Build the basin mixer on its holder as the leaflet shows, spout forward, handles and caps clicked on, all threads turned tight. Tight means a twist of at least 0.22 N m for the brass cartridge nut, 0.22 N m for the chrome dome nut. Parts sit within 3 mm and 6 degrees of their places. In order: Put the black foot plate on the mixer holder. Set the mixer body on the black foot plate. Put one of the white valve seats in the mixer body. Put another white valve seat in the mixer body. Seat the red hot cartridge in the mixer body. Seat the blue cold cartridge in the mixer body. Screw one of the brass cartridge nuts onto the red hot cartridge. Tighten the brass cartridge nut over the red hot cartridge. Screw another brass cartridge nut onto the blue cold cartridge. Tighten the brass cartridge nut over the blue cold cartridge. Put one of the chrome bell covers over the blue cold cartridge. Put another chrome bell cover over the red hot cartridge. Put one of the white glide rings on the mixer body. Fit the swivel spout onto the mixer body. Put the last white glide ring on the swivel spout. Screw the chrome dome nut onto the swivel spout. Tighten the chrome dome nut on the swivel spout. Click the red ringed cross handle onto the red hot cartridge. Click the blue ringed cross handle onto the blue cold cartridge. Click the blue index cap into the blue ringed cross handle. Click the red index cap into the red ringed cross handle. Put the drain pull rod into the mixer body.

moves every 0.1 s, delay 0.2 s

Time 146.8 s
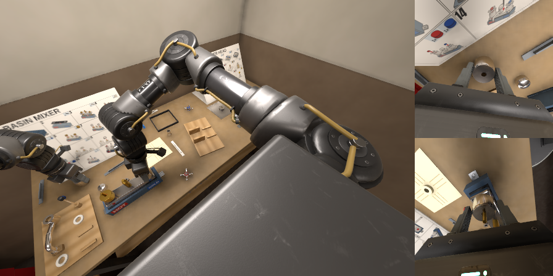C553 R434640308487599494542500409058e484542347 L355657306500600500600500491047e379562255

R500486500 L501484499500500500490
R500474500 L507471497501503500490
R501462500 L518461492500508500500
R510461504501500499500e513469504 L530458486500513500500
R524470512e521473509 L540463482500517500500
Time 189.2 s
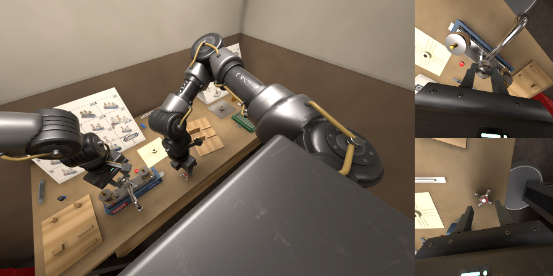C553 R475646315500600501580500440049e502547360 L420630296500600500450500413033e391519260

hold
hold
L501501500500500500510
L501501500500500500507
hold
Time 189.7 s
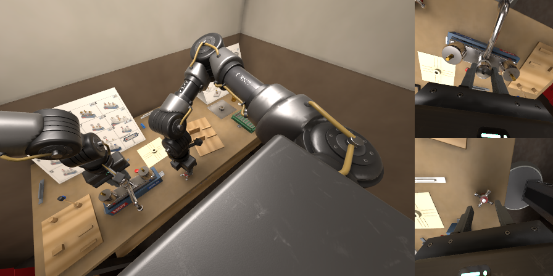C553 R475646315500600501580501440049e502547360 L420630296500600500431500428033e393518260

hold
L499499500500496500500
L499499500500476500500
L499499500501455500500
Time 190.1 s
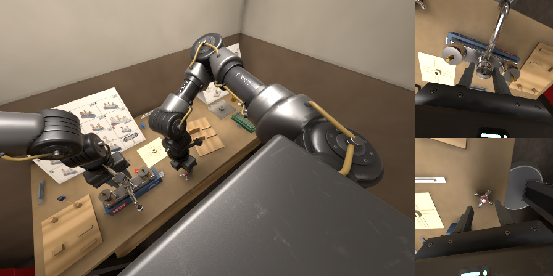C553 R475646315500600501580501440049e502547360 L420631296500600500431500428040e392518260

L500499500501443500500
L500499500500440500500e492508497
L500500500500440500500
L500500500500440500500
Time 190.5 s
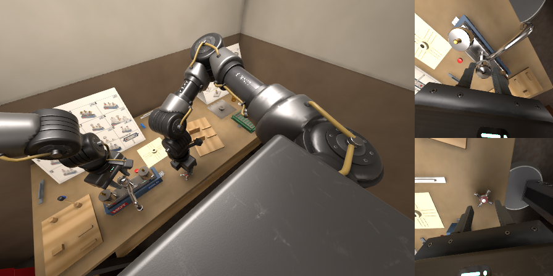C553 R475646315500600501580501440049e502547360 L420630296500600500485500401040e390521259

L500500500500440500500e493509498
L500500500500439500500
L500500500500439500500
L500500499500440500500
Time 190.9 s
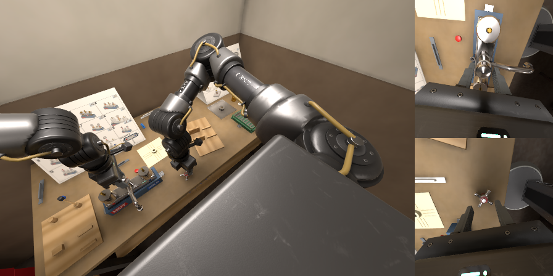C553 R475646315500600501580501440049e502547360 L420630296500600500564500423040e387525259

L500500500500440500500e496508499
L500500500500440500500
L500500500500440500500
L500500500500440500500
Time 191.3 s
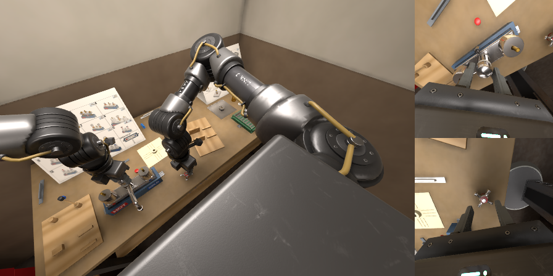C553 R475646315500600501580501440049e502547360 L420630296500600500600500496040e384529258

L500500500500440500500
L500500500500439500500e497508499
L500500500500440500500
L501500500500440500500
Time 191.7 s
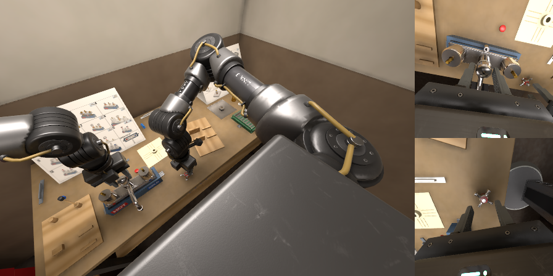C553 R475646315500600501580501440049e502547360 L420630296500600500569500572040e382533257

L500500499500440500500
L500500500500442500500e500498500
L500500500500451500500
L500499500500464500486e504494502
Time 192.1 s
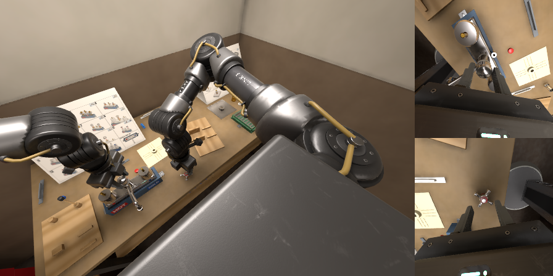C553 R475646315500600501580501440049e502547360 L420630296500600500493500600040e381537256

L501500499499480500500
L500500500
L501500500500499500500
L501500500500504500490
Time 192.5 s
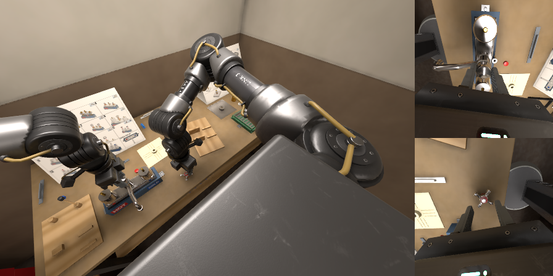C553 R475646315500600501580501440049e502547360 L420630296500600500451500587033e381535257

L501501500500525500490
L501501500500547500490
L501501500500561500500
L501501500500564500500e505490502
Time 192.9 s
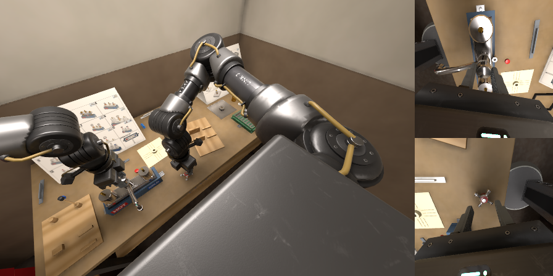C553 R475646315500600501580501440049e502547360 L420630296500600500470500596032e382535257

L501501500500565500500
L501501500500565500500
L501501499500564500500e506489502
L501501499500564500500
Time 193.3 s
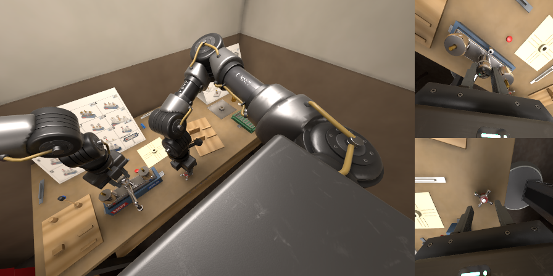C553 R475646315500600501580501440049e502547360 L420630296500600500554500584032e383531258

L501501499500564500500
L501501499500565500500
L500501499500564500500e508489503
L500501499500564500500
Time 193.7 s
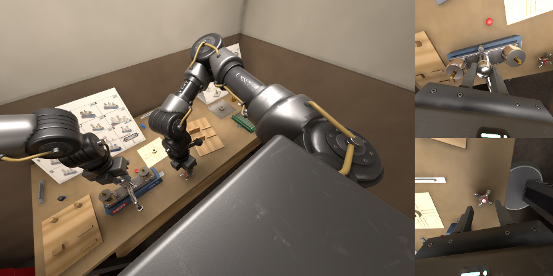C553 R475646315500600501580501440049e502547360 L420631296500600500599500511032e385527258

L500501499500563500500
L500501500500563500500
L500501500500564500500e510489503
L500501500500564500500e506494502
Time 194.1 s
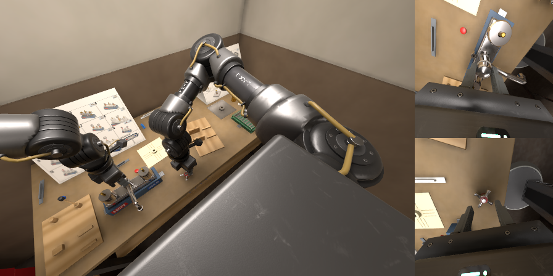C553 R475647315500600501580501440049e502547360 L420631296500600500571500430032e388523259

L500501500500564501500e502499501
L500501500500560500500
L500501500500539500500
L500501500500516500500
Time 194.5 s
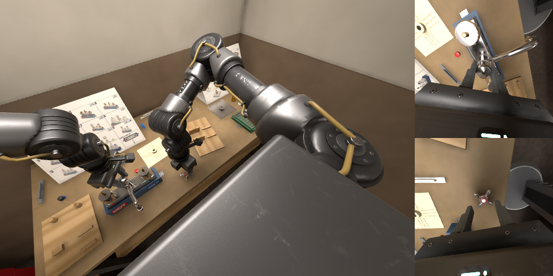C553 R475646315500600501580501440049e502547360 L420630296500600500490500400032e390520260

hold
hold
L500501500500500500510
L500501500500500500508
hold
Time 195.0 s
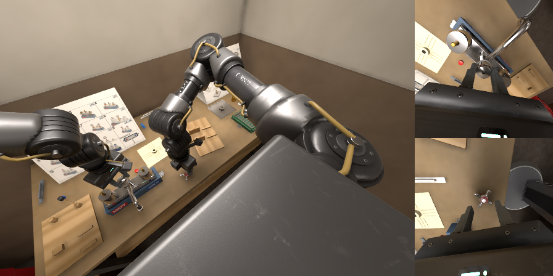C553 R475646315500600501580501440049e502547360 L420631296500600500467500406032e391519260

L500501500
L500500500500495500500
L500499500500476500500
L500498500500455500500
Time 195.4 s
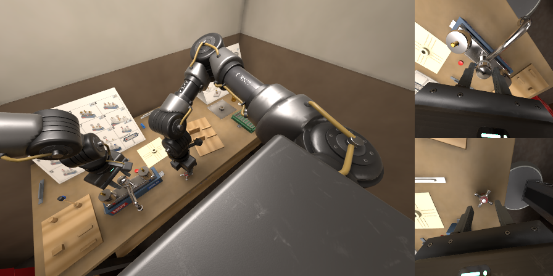C553 R475646315500600501580501440049e502547360 L420631296500600500467500406040e391520260

L500499500500442500500
L500500500500440500500e493508498
L500500500500439500500
L500500499500439500500
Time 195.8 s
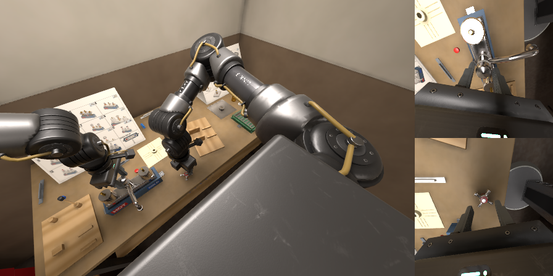C553 R475646315500600501580501440049e502547360 L420631296500600500528500404040e389522259

L500500499500440500500
L500500500500440500500e496508499
L500500500500440501500
L500500500500439501500
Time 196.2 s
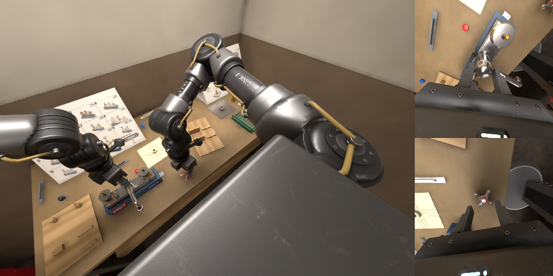C553 R475646315500600501580501440049e502547360 L420631296501600500590499457040e386527258

L500500500500440500500
L500500500500440500500
L500500500500439500500e496509499
L500500500500439500500
